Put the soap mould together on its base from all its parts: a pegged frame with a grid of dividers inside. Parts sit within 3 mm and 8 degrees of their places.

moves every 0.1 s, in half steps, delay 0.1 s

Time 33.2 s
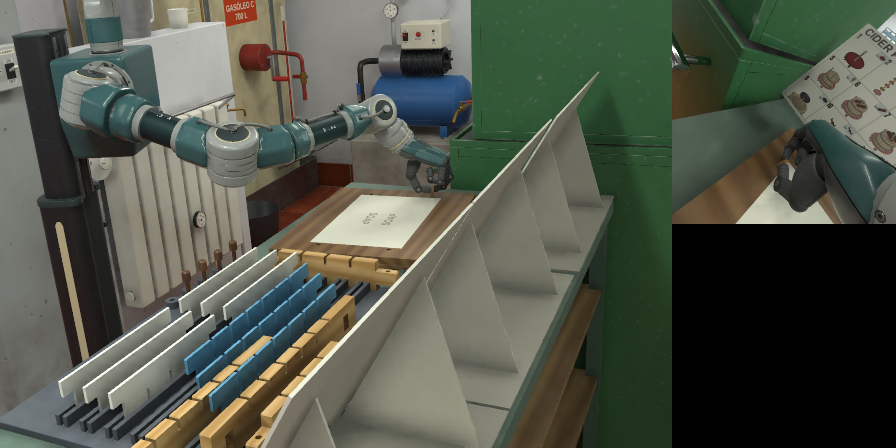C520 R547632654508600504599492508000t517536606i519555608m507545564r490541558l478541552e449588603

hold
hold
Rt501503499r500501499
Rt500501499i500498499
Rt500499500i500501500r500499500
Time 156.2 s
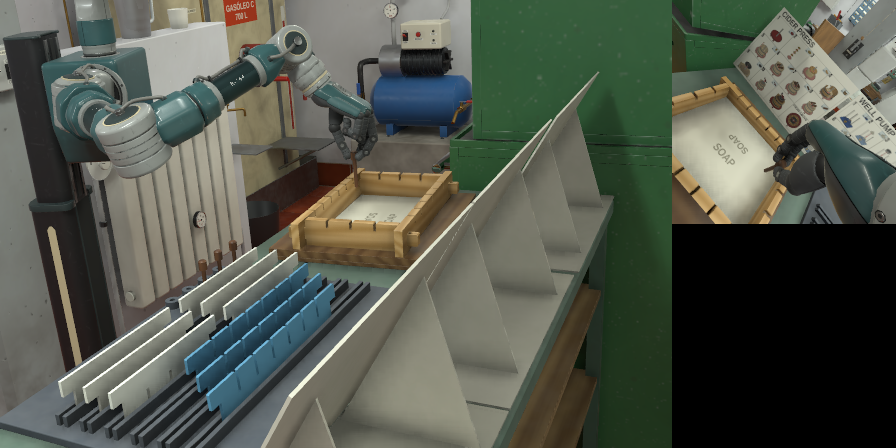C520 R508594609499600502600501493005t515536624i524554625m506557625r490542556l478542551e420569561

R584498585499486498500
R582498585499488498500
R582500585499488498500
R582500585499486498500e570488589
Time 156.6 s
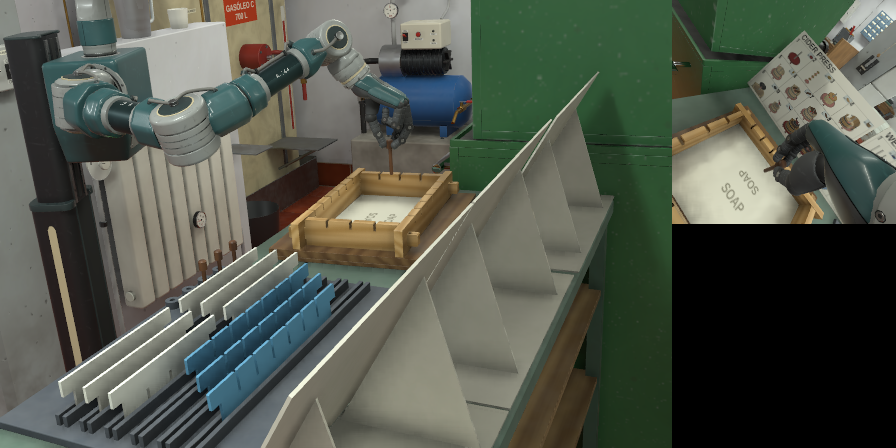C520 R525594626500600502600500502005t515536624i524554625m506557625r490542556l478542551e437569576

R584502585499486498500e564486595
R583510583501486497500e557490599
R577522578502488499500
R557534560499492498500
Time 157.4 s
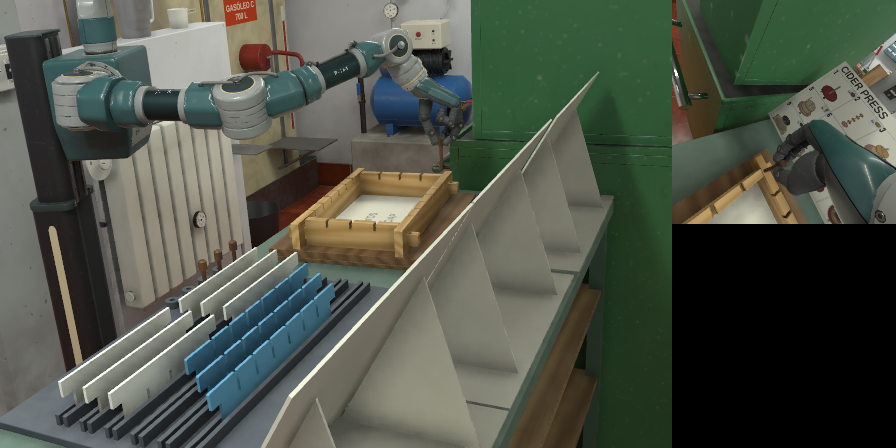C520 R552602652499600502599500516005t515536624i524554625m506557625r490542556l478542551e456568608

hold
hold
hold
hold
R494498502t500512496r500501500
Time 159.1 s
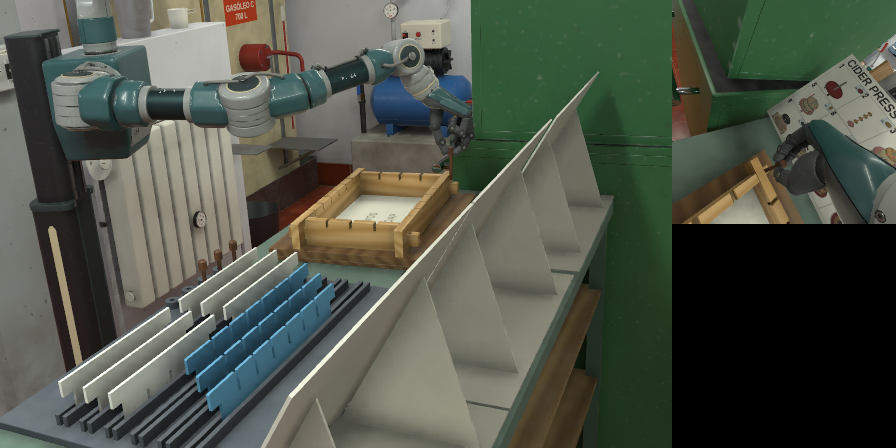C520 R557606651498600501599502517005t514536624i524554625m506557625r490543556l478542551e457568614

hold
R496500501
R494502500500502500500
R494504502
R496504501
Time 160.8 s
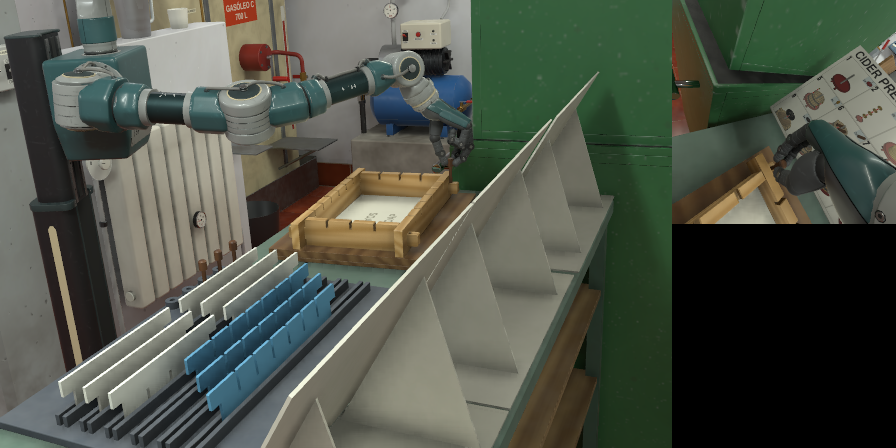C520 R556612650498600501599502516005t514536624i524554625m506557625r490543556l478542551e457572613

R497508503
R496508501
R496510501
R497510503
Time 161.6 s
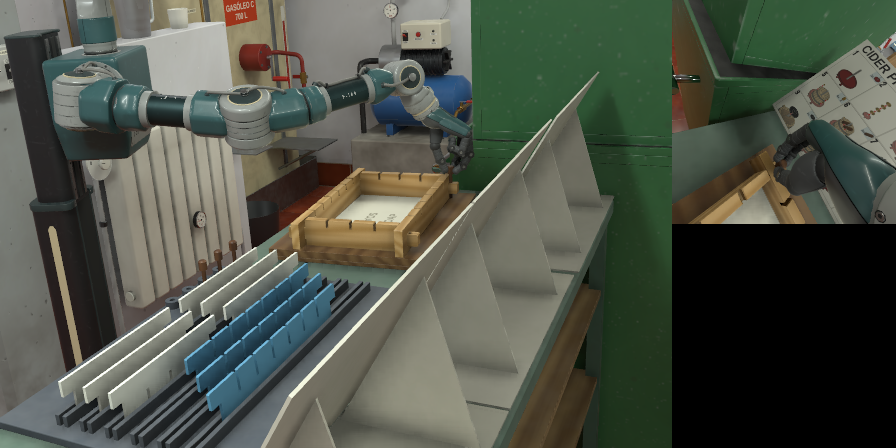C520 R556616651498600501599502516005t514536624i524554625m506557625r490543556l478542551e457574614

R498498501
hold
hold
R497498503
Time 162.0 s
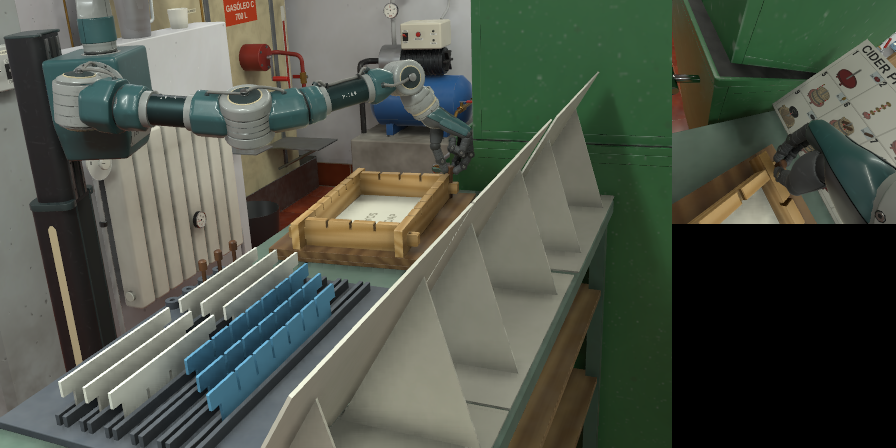C520 R556616650498600501599502516005t514536624i524554625m506557625r490543556l478542551e457574614

hold
hold
Rt500506498i500498499m500496498
Rt499500500i500499500m500499500
Rt500499500i500501500m500501500
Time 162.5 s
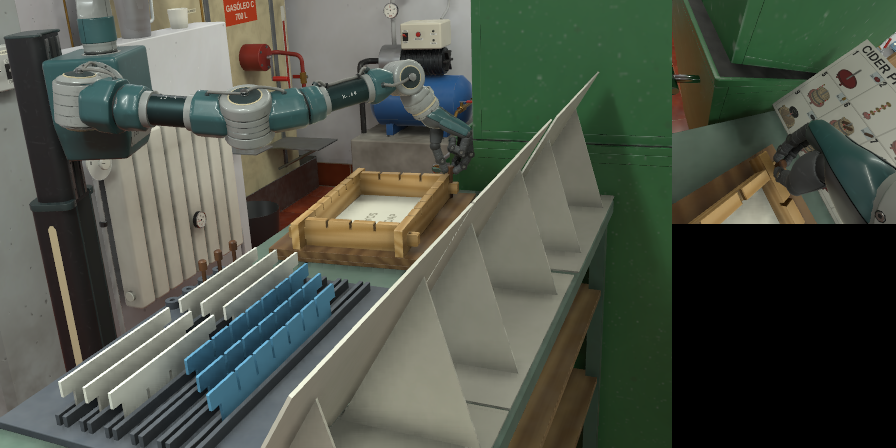C520 R556616651498600501599502516005t514535624i524555625m506557625r490543556l478542551e457574614

Rt500499500i500502500m500502500
Rt500498500i500503500m500503500
Rt500497500i500503500m500503500
Rt501494500i500509500m500506500r500498503l501498502
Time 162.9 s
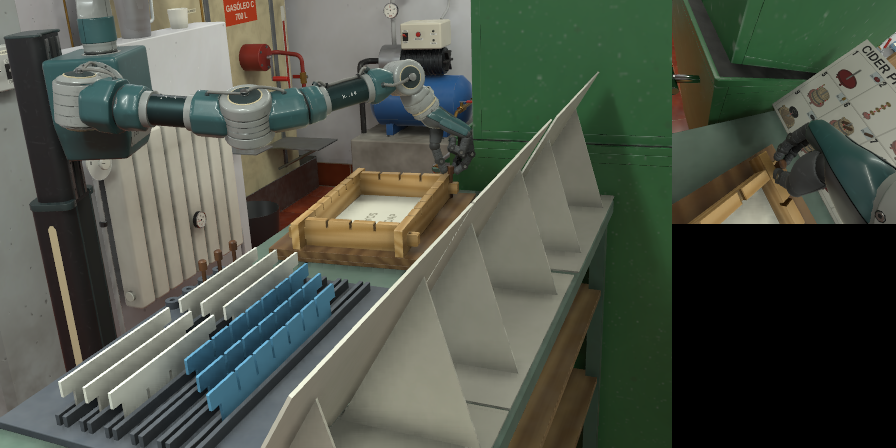C520 R556616651498600501599502516010t514533624i524557625m506560625r490543556l478542551e457574614

Rt501496500r500499503l500499502
Rr500498506l500499504
Rr500500504l500499503
Rm501500500r500499503l501498504
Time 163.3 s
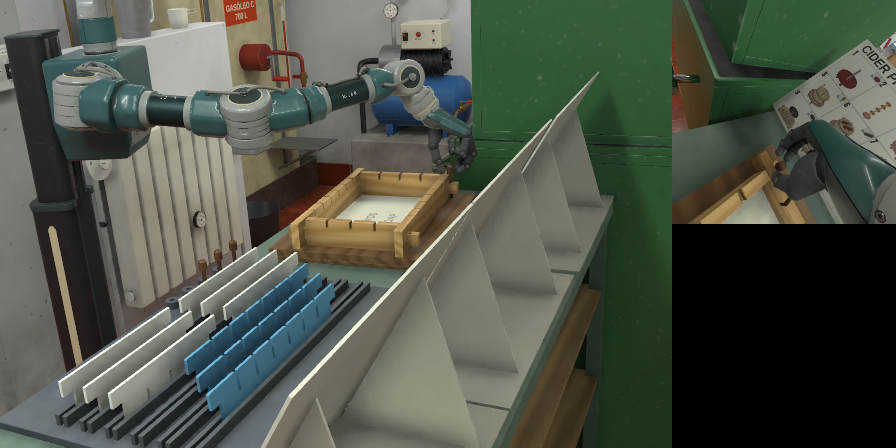C520 R556616651498600501599502516021t515529624i524565625m506565625r490541561l478541554e457574614

Rr500500502l501498503
R494486500r500500502l501499504
R490462495498502501500r500500502l501500502
R472448479500504500500r500500502
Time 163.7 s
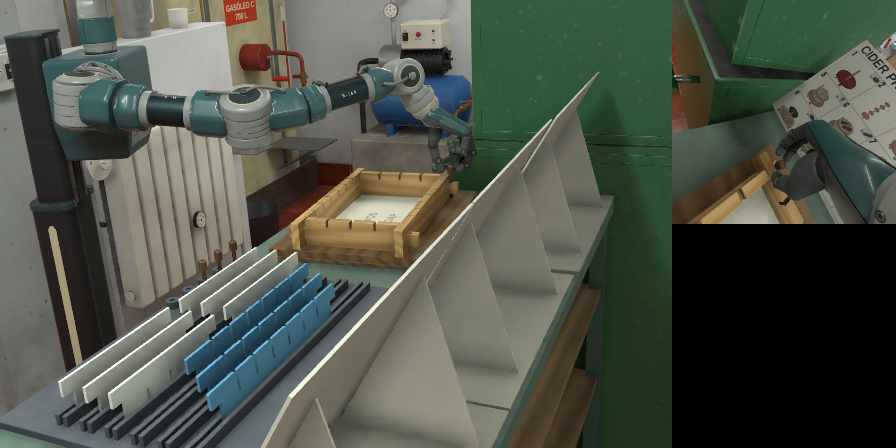C520 R556615650498600501599502516022t515528624i524565625m507565625r490541564l479539558e457574613

R444452457500508500500l500500501
R423468434500512500500
R414482427500514500500r500499501
R414492429500514500500
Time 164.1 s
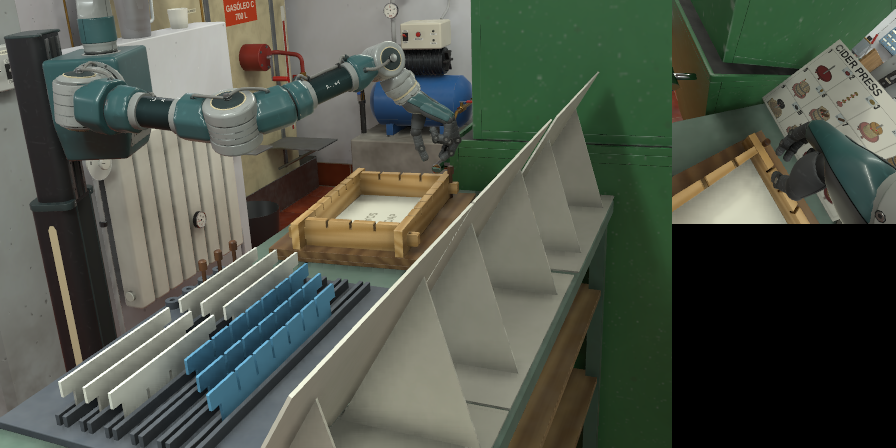C520 R545606640498600501600502510022t515528624i524566625m507565625r490541565l479539560e452573599

R415496430498512501500e439504408
R413498431498512501500
R412500429501514502500
R412500427501514502500
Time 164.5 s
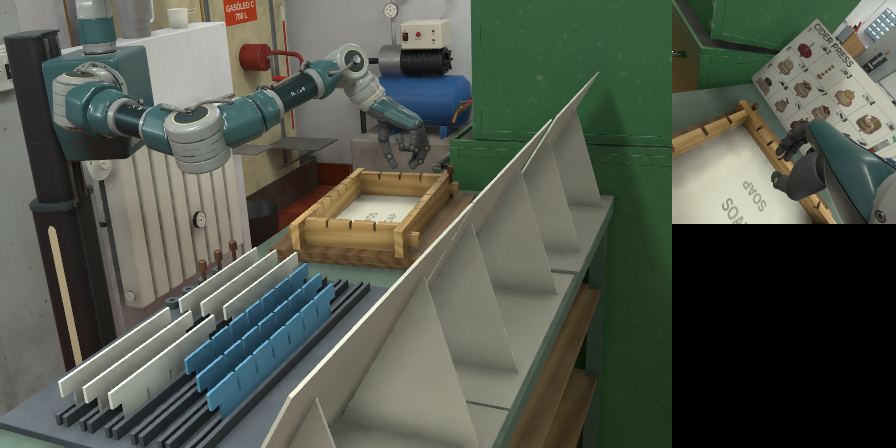C520 R527606626499600501600501501022t515528624i524566625m507565625r490540566l478539560e439574579

R412500427500512500500
R412498429498512501500
R412500429499514503500
R414498429501514502500
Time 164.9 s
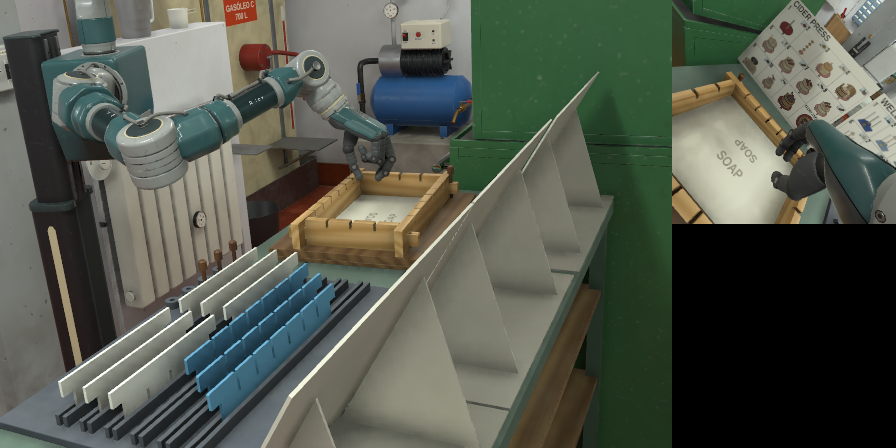C520 R510605611499600501600501491022t515528624i524566625m507565625r490540566l478539560e423575564

R412500429500512500500
R412498429500512500500
R412498429500512500500
R414498429500512500500
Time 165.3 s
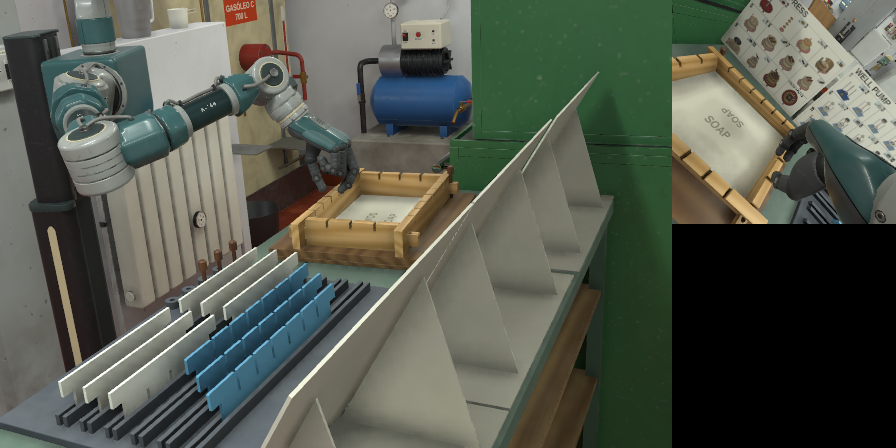C520 R493605596500600502598501482022t515528624i524566625m507565625r490540566l478539560e404573554

R413498431498512501500
R413498431498514501500
R413498431500514500500
R414498429500512500500
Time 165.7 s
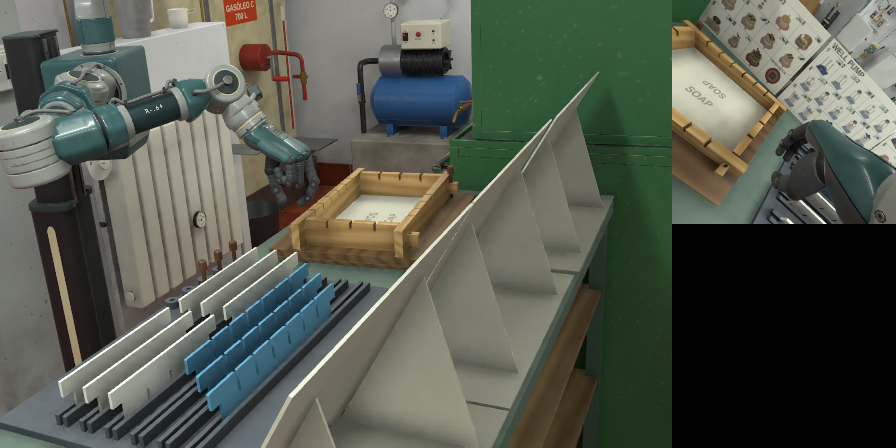C520 R475605581500600501596500473022t515528624i524566625m507565625r490540566l478539560e381568548

R412498429500512500500
R412498429501512502500e388460519
R413500431500512500500
R415504430500512500500
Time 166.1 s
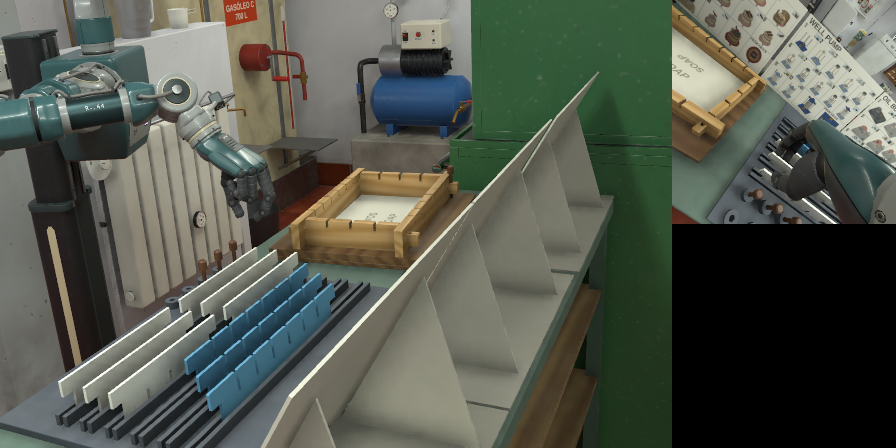C520 R458605566500600502594501465022t515528624i524566625m507565625r490540566l478539560e357558550

R413512431500512500500
R427522441500512500500
R449532459500508500500
R472532477
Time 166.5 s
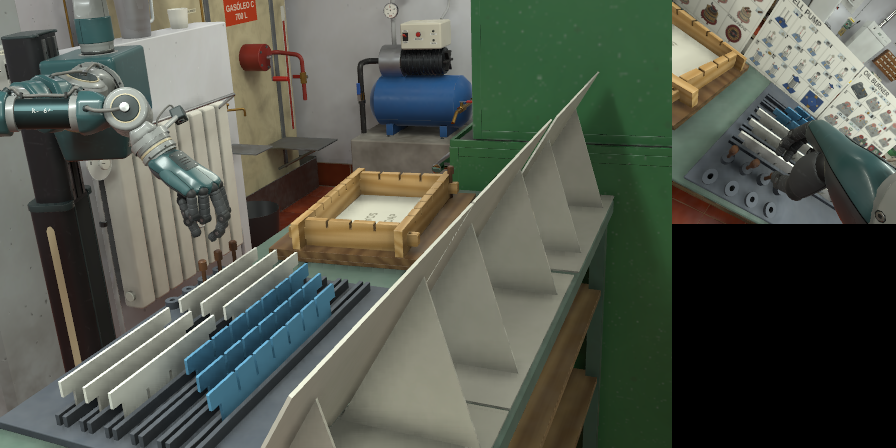C520 R442609552501600502590500457022t515528624i524566625m507565625r490540566l478539560e338552557

R489518491
hold
hold
hold
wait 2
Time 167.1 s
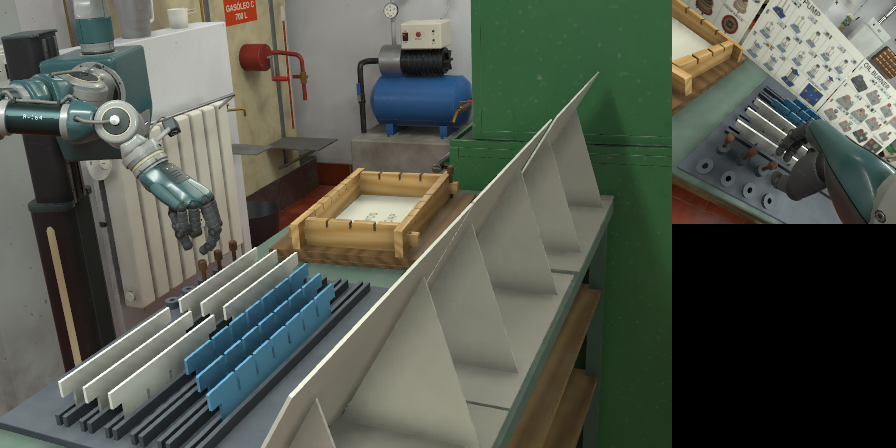C520 R440612550501600502590500456022t515528624i524566625m507565625r490540566l478539560e335550559

R503500503
hold
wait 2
R500514500
R502530499
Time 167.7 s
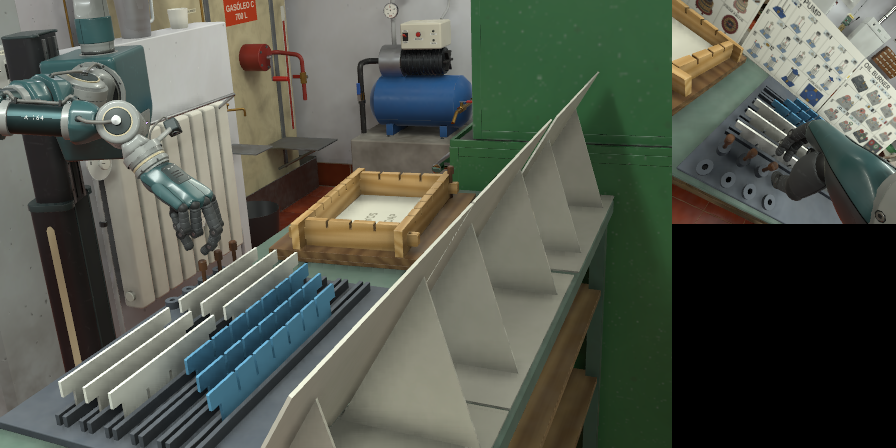C520 R440612550501600502590500456022t515528624i524566625m507565625r490540566l478539560e335550559

R502538499497500499500
R503534501
R501520502
R499508503
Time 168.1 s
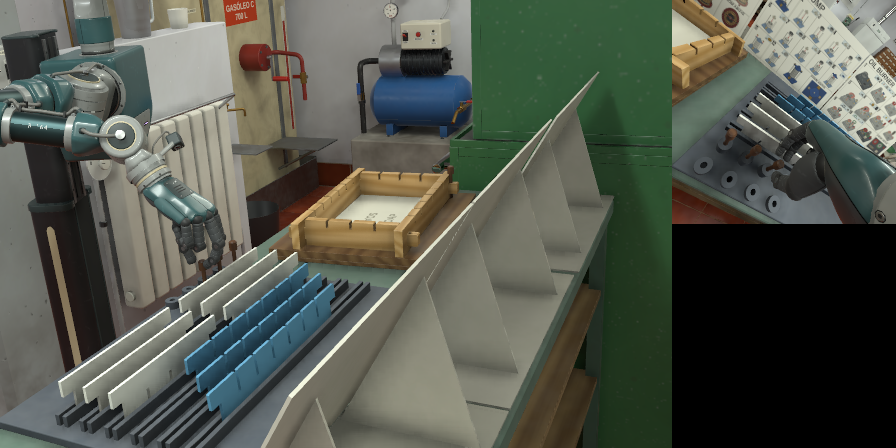C520 R441619550501600501590499456022t515528624i524566625m507565625r490540566l478539560e337551558

hold
Rt500502500i500497500m500497500
Rt500504500i500495500m500495500
Rm500495500
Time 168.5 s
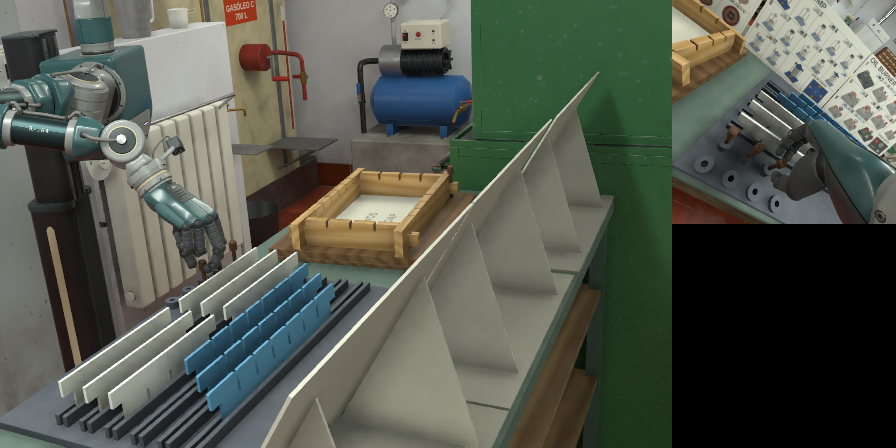C520 R441620550501600501590499456021t515529624i524565625m507564625r490540566l478539560e337551558

Rt500504500i500495500m500495500
Rt500503500i500495500m500495500
Rt500503500i500495500m500495500
Rt500501500i500494500m500499500
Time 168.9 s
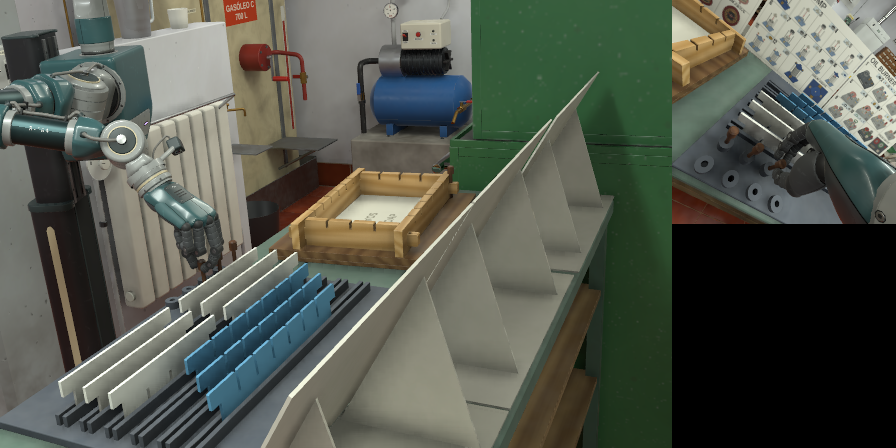C520 R441620550501600501590499456011t515533624i524560626m507559625r490540566l478539560e337551558

Rt500499500i499494500
Rt500501500i499497500m500498500
Rt501507498i499498498m499495498r500500499l500501499
Rt501513497i499497498m499493498r500500497l501500497
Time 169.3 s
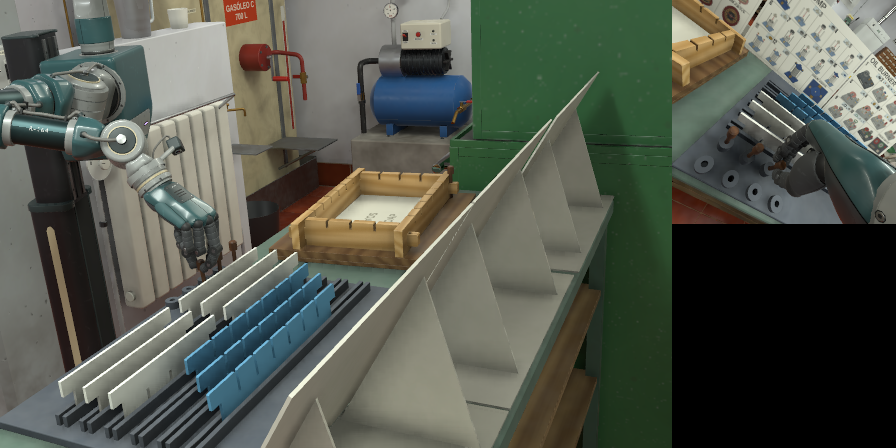C520 R441620550501600501590499456009t515532625i524554626m507557626r490540566l478539560e337551558

Rm499495497l501501497
Ri499496499m500494498r500500497
Ri499495498m500494497r500500497l501501497
hold
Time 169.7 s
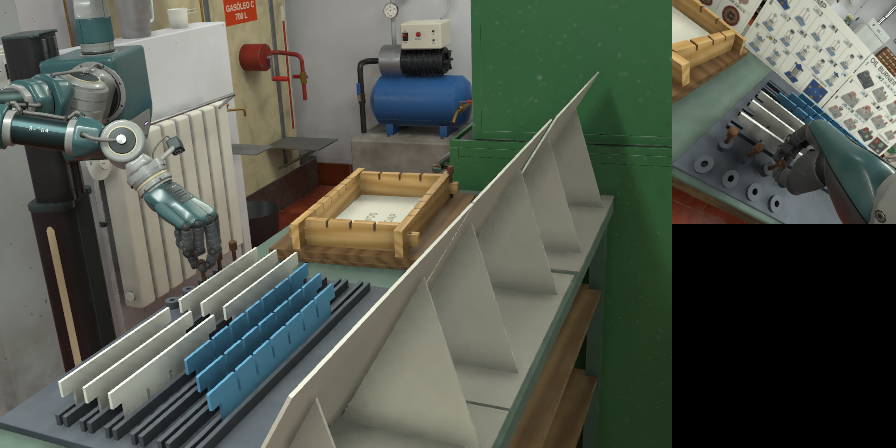C520 R441620550501600501590499456006t515535624i524555626m506556626r490540563l479540557e337551558

Rm500493497r500500497
Rt500511496r500501497l500500498
Rl500500498
Rr500501497l500500498
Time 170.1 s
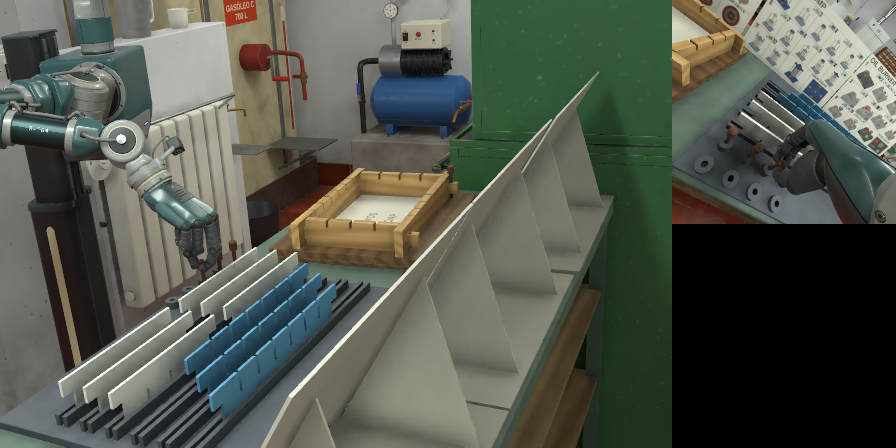C520 R441620550501600501590499456006t515535624i524554625m507556626r490540560l479540554e337551558

R501486502l500501498
R501462502e490506503
R499432504r500501499
R500406506
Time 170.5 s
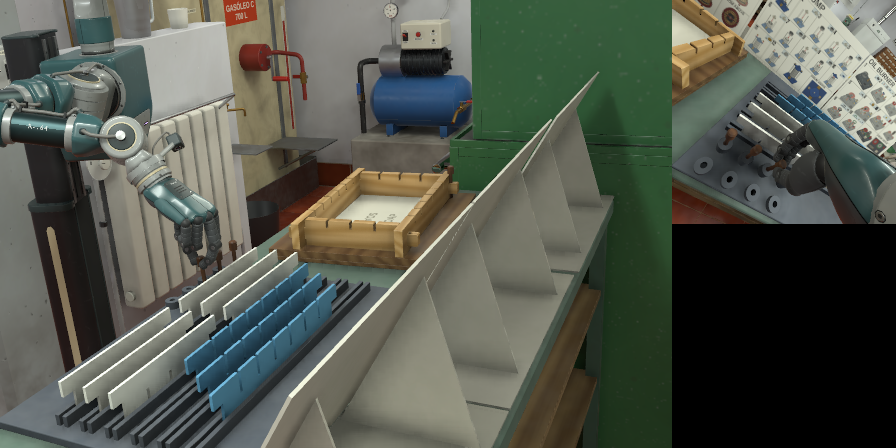C520 R441618550501600501590499456005t515535624i524554625m507556626r490541557l479541552e336551558

R516402512
R547416521t500512496i498495498m499492496r499501499l500501500
R577442530501498502500t501514496i498494498m499491496
R595466535
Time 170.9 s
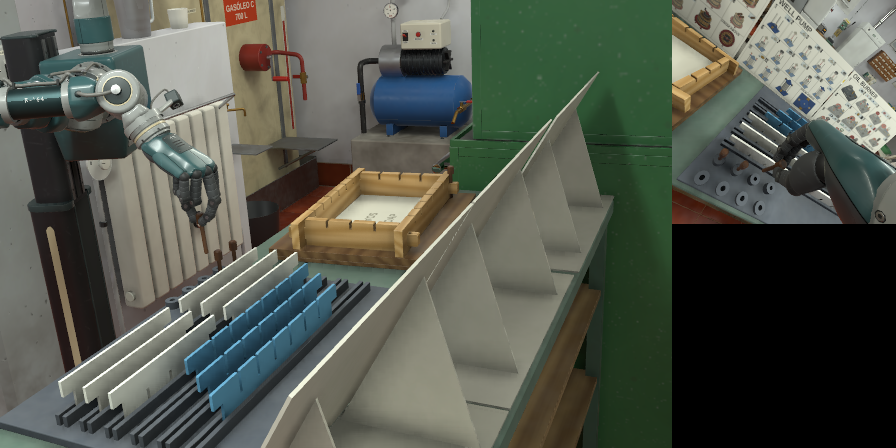C520 R444598552502600501590499456005t515535624i524554625m507556626r490542556l478541551e339552557

R603484539500498500500r500501500
R601494541500496500500
R601498541
R601498541
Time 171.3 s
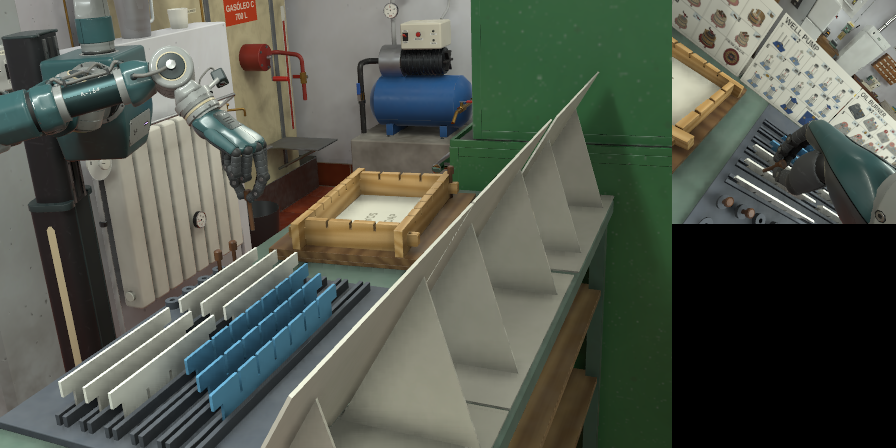C520 R464594559500600501591500458005t515535624i524554625m507556626r490543556l478542551e362559549

R601500541500498500500
R599500542500496500500
R599498540e611526519
R599498540497496499500
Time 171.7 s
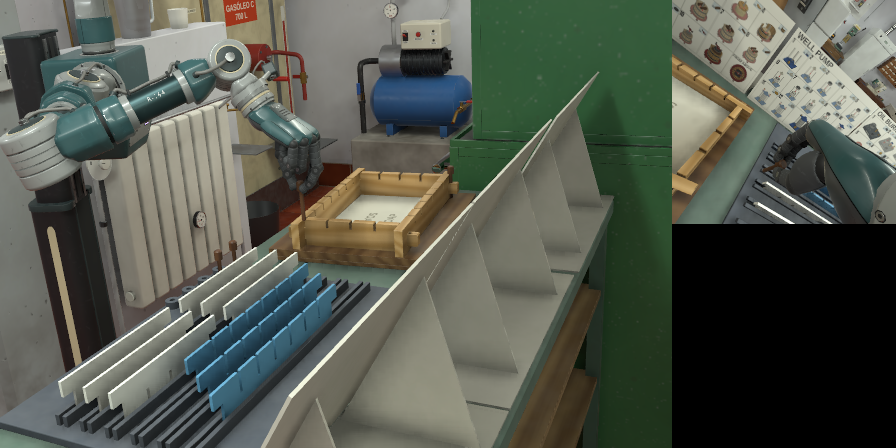C520 R485594567500600501592501460005t515535624i524555625m507556626r490543556l478542551e387569549

R599498540
R599504542498496501500
R599508540t500513496
R596516539499498498500
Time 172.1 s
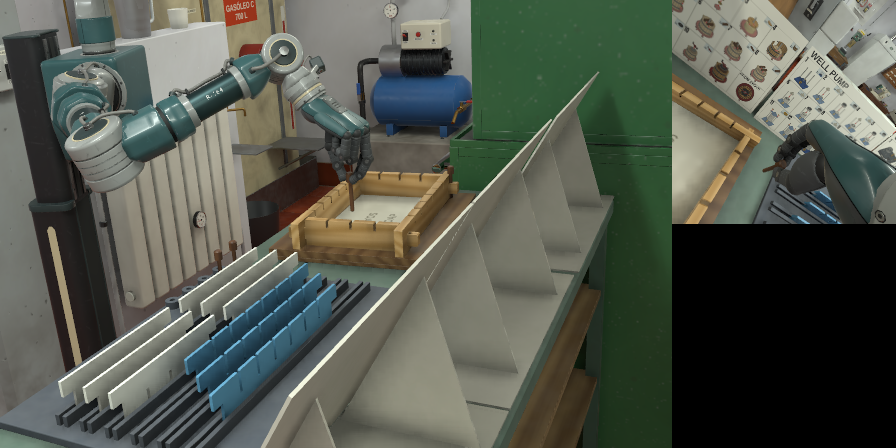C520 R506594575499600500593501463005t515535624i524555625m507556626r490543556l478542551e410573556

R579528531499498498500
R551538522499498498500
R525534511
R506520505
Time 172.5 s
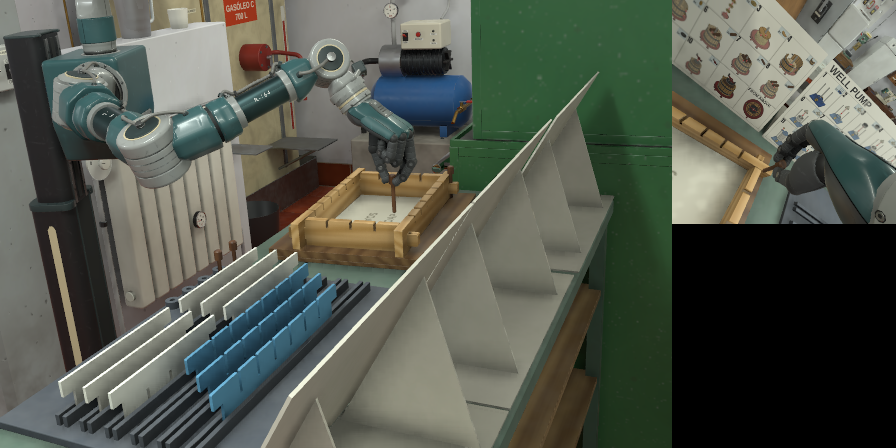C520 R523600581499600500593501464005t515535624i524554625m507556626r490543556l478542551e424575565

hold
hold
R499498503
R510498497e508492504
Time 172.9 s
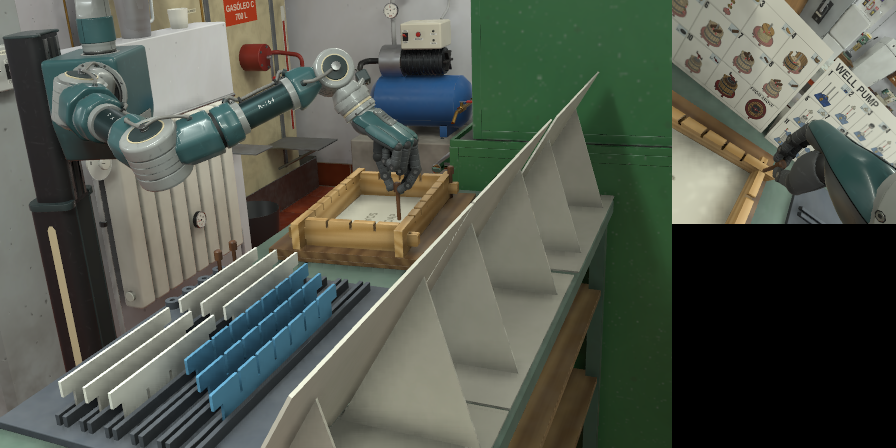C520 R524602581500600500593500464005t515535624i524554625m507556626r490543556l478542551e424576565

R526496490
R530504488501498502500t499514495i499495498
R518522496
R503526501498500501500
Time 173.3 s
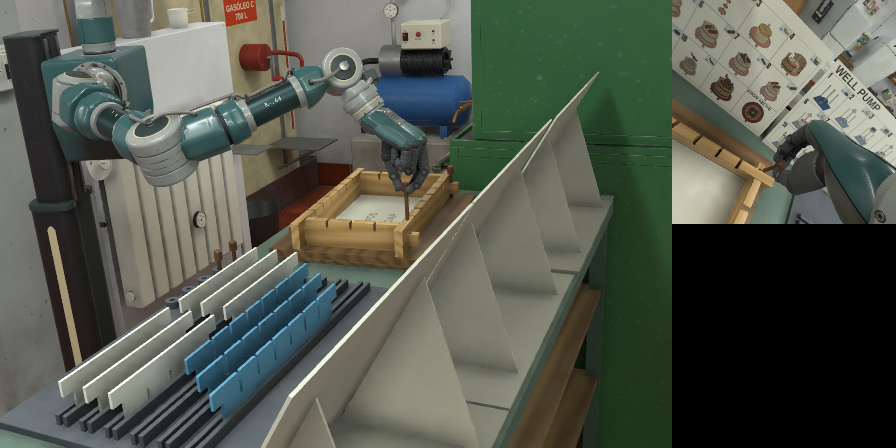C520 R528602579499600500593501464005t515535624i524554625m507556626r490543556l478542551e427575567

R496514501
R496500501t499509497i499497499m499493496
hold
hold
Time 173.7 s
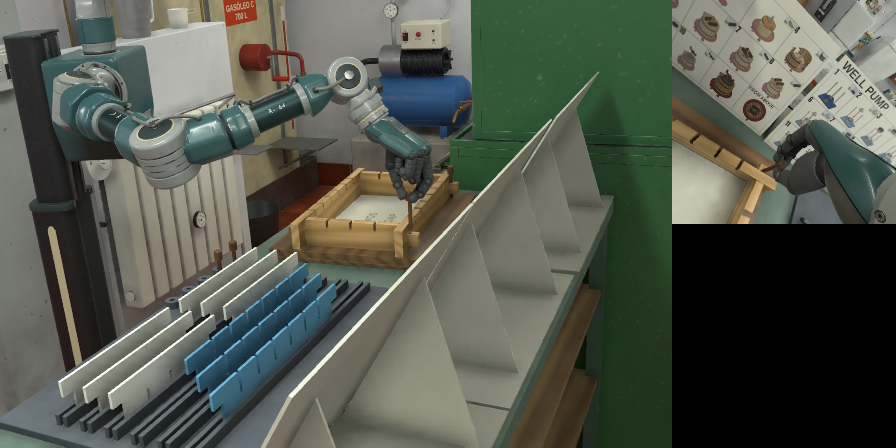C520 R529606579499600500593501465005t515535624i524554625m507556626r490543556l478542551e427576568

hold
hold
R497498503
hold
hold
R496498501
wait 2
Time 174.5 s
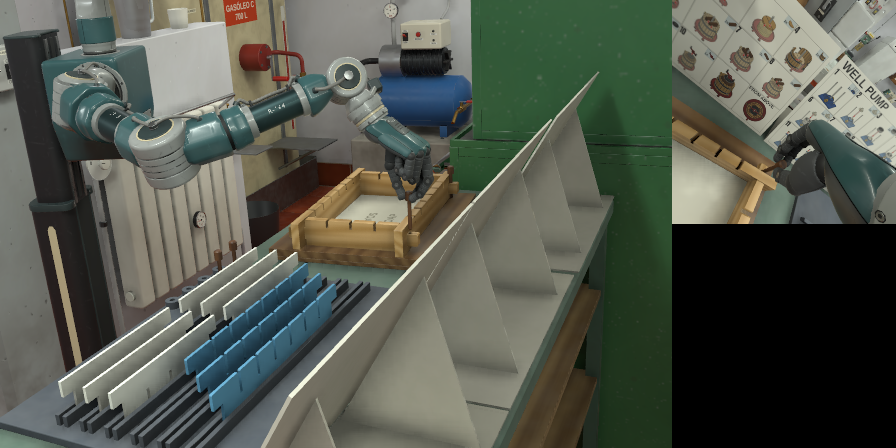C520 R529606579499600500593501464006t514535624i524555625m506556625r490543556l478542551e427576568

R497502503
R497504503
R497506503
R499504503
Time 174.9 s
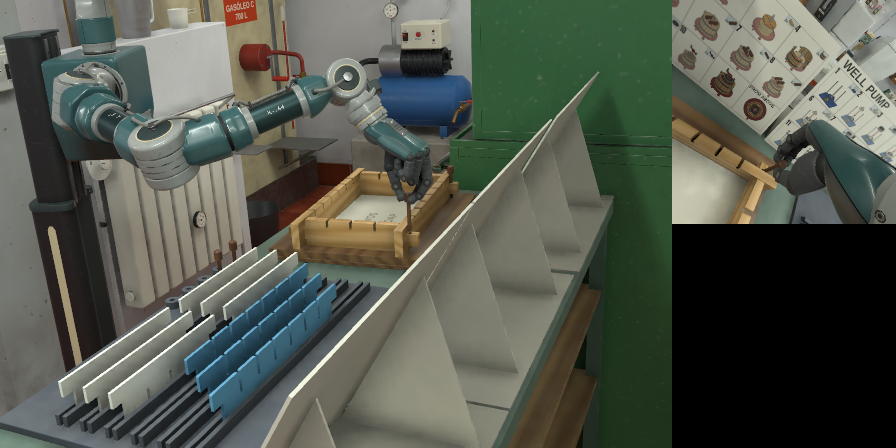C520 R528607579499600500593501464006t514535624i524555625m506556625r490543556l478542551e427577567

R499504503
R499504503
R497508503
R497508503
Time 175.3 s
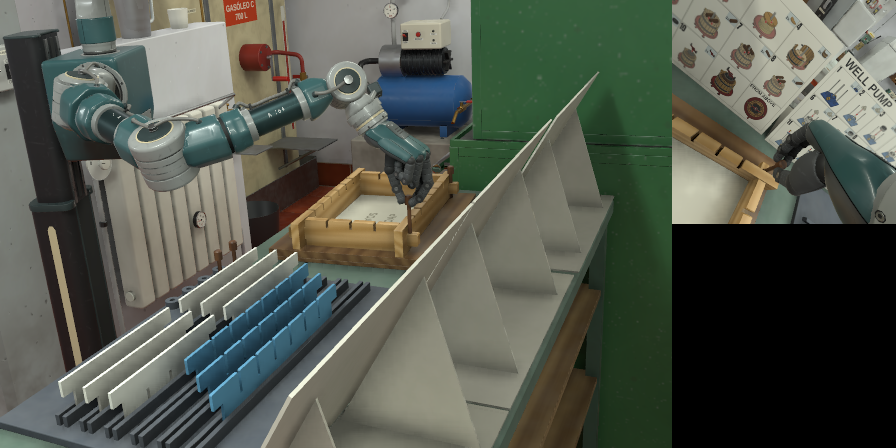C520 R529608579499600500593501464006t514535624i524555625m506556625r490543556l478542551e427577567

R498508501
R498508501
R499510503
R497510503
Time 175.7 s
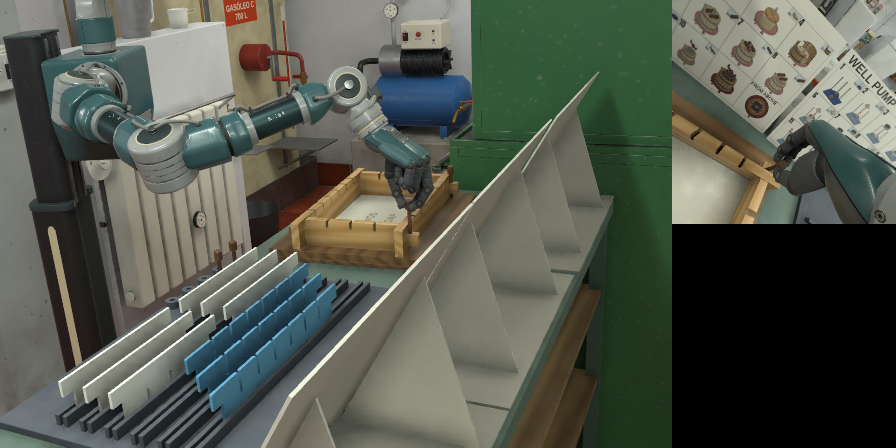C520 R528610579499600500593501464006t514535624i524555625m506556625r490543556l478542551e427578567

R497510503
R499508503
R499508503
R499508503
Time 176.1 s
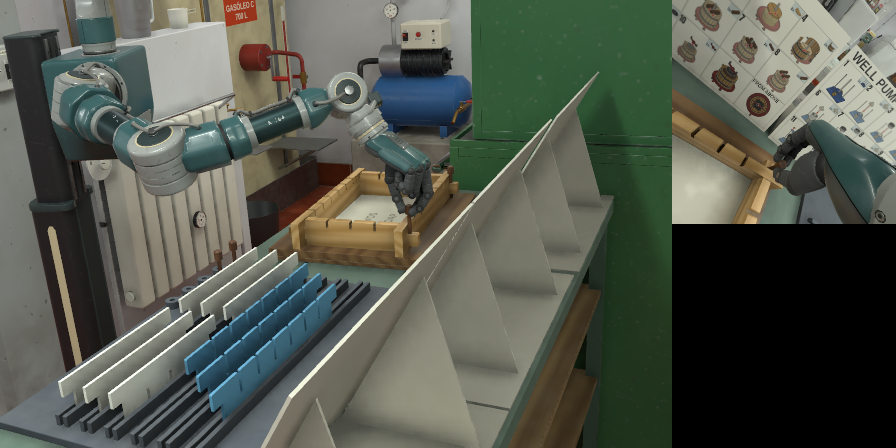C520 R529613579499600500593501465006t514535624i524555625m506556625r490543556l478542551e426579567

R497510503
R499508503
R499508503
R499508503
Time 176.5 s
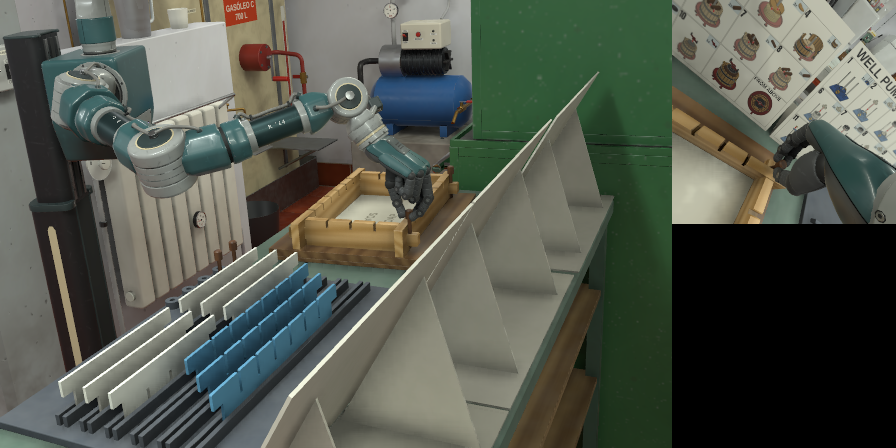C520 R529615579499600500593501464006t514535624i524555625m506556625r490543556l478542551e426580567

R497510503
R497508503
R498504501
hold
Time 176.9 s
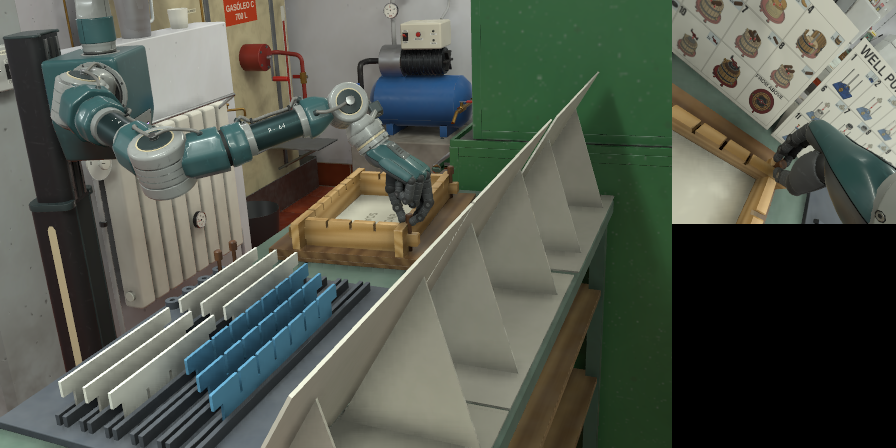C520 R528617580499600500593501465005t514535624i524555625m506556625r490543556l478542551e426581567

hold
hold
R497500503t499505499i500498500m500497499
Rt500500501i500499500m500499500
Rt500499500i500501500m500501500
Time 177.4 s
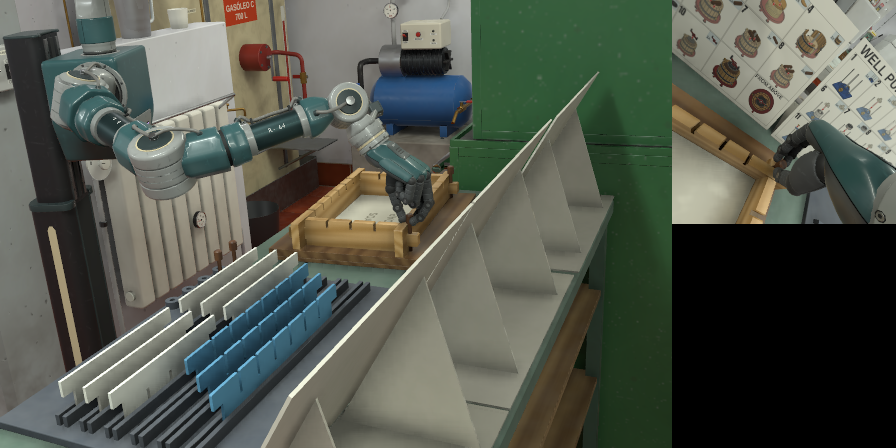C520 R529617579499600500593501465006t514535624i524555625m506556625r490543556l478542551e426581567

Rt500499500i500502500m500502500
Rt500498499i500503500m500503500
Rt500497500i500503500m500503500
Rt501494500i500509500m500507500r500498503l501498502
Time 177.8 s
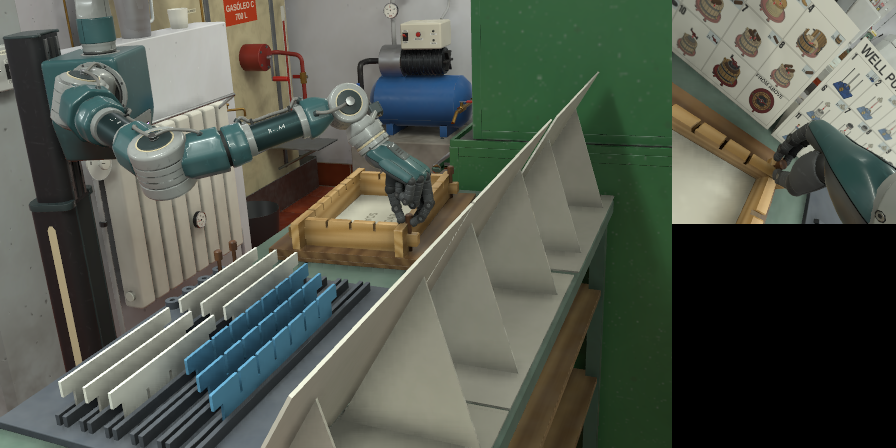C520 R528617579499600500593501464010t514532625i524557626m506558626r490543556l478542551e426581567

Rt501496500r500497504l500499503
Rt501498500r500498507l501498505
R499498503l500499504
Rr500500504
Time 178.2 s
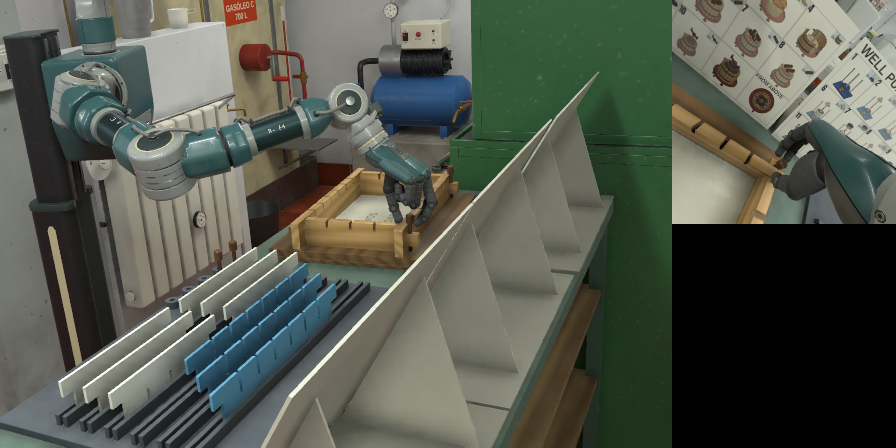C520 R528617579499600500593501465022t515528624i524565626m506565626r490540560l478540554e426581567

Rr500500502l500500502
Rr500500502
Rr500500502l500500502
R494484502
R489462499
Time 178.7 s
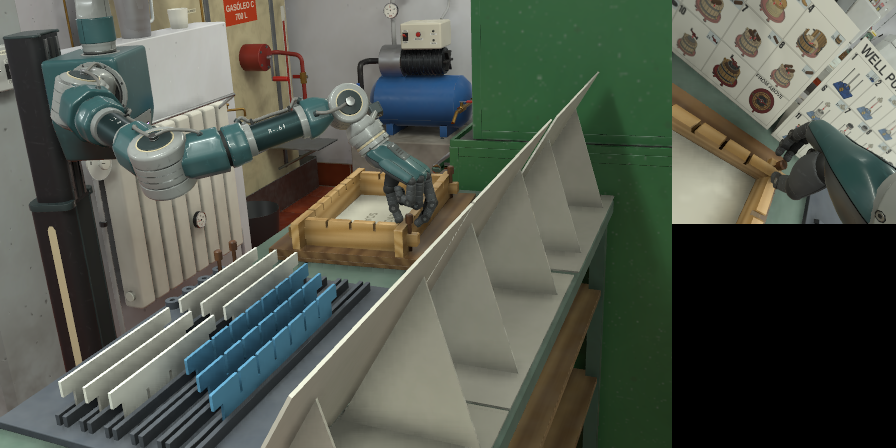C520 R528617579499600500593501465022t515528625i524565626m506565626r490540565l478540558e426581567

R465446494l501499501
R431452488500502500500
R401466479499504498500e420482446
R390482476501504497500
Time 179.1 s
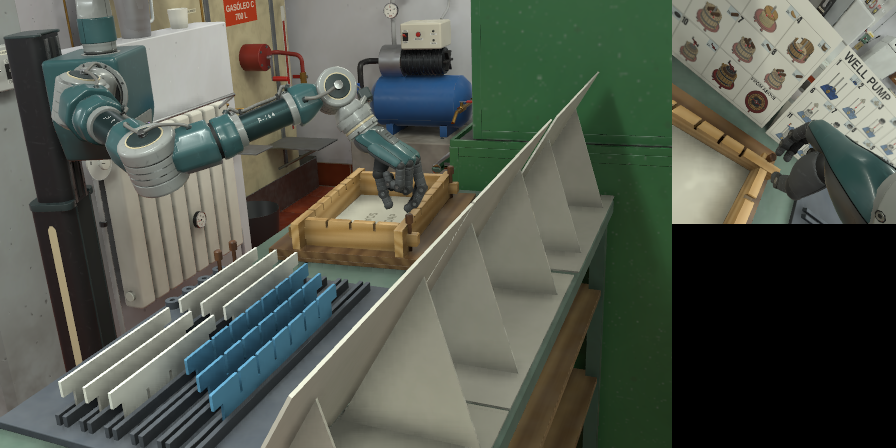C520 R522609578499600500593501464022t515528625i524565626m506565626r490540566l479539560e421578563

R388492477502504499500
R390498478
R390500478501502502500
R388500477500504500500
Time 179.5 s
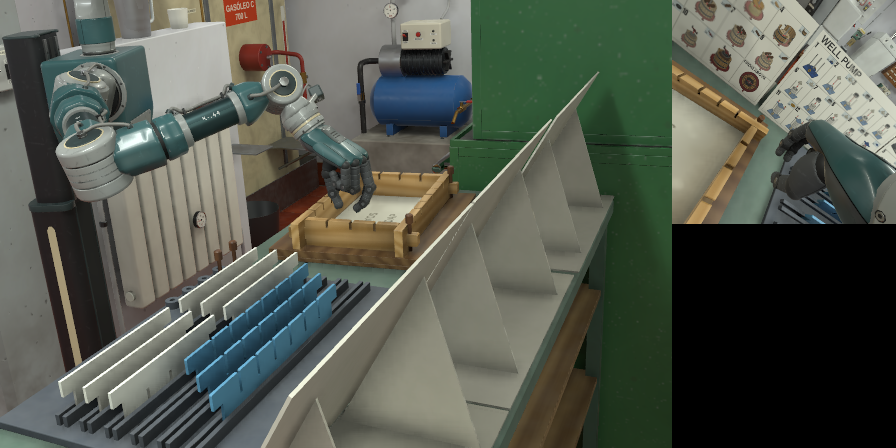C520 R500606573500600500592500462022t515528625i524565626m506565626r490540566l479539560e400575553

R388498477
R388498477502502499500
R388500477502502499500
R388502477501504502500
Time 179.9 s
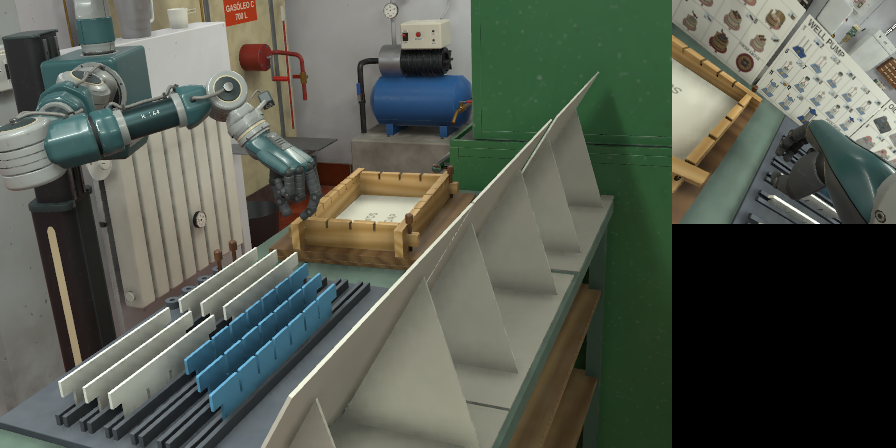C520 R477607568501600501591499460022t515528625i524565626m506565626r490540566l479539560e376567548

R390504478501504502500e381434523
R392512478e381438534
R406522482502502499500
R433534486
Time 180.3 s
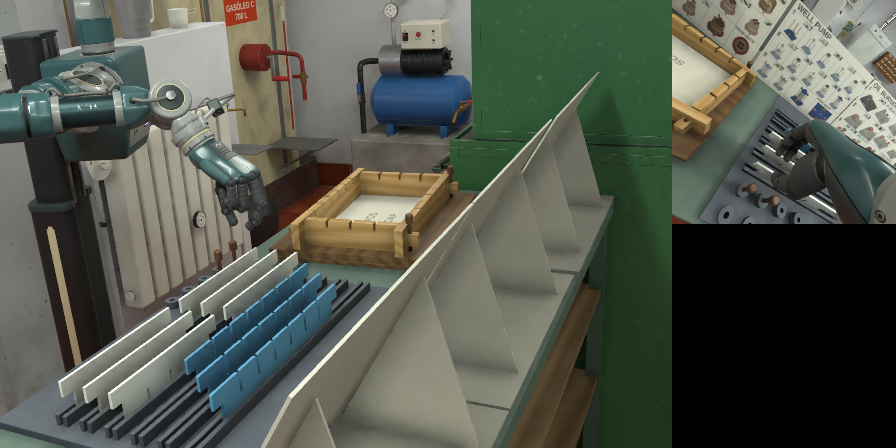C520 R455608562501600501591500457022t515528625i524565626m506565626r490540566l479539560e351553552

R462532493
R487518498
hold
hold
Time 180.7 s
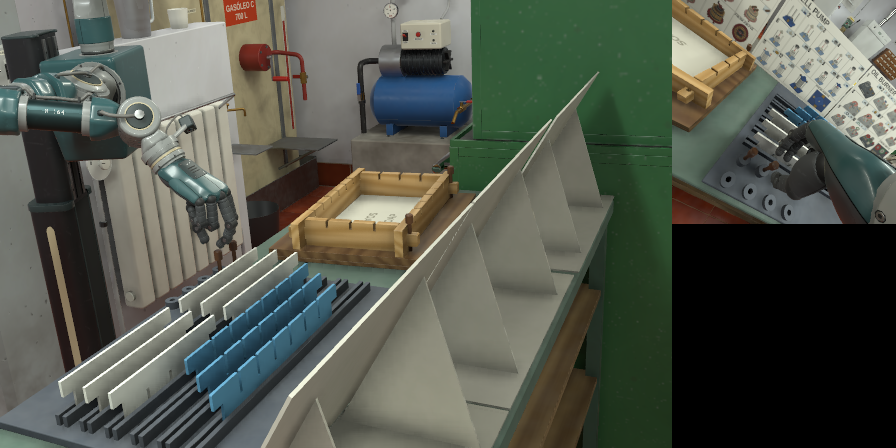C520 R445613560501600502590500457022t515528625i524565626m506565626r490540566l479539560e341548556

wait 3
R501500502
hold
R501500502
hold
hold
R499512504497502499500
